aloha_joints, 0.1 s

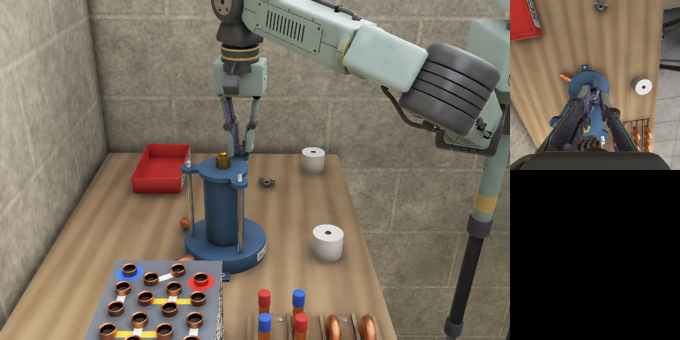R joints -70 114 72 106 -119 -99 54, 648 79 195, -1 0 -100, -99 10 1, 15. Torso joints 618. Base. Camera 564 933 568, 6 -89 -45, -100 -7 0
[-1.226, 1.992, 1.255, 1.855, -2.075, -1.733, 0.936, 0.13, 0.618, 0.000, 0.000, 0.000]

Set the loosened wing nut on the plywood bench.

[-1.229, 2.004, 1.256, 1.855, -2.078, -1.724, 0.415, 0.00, 0.618, 0.000, 0.000, 0.000]
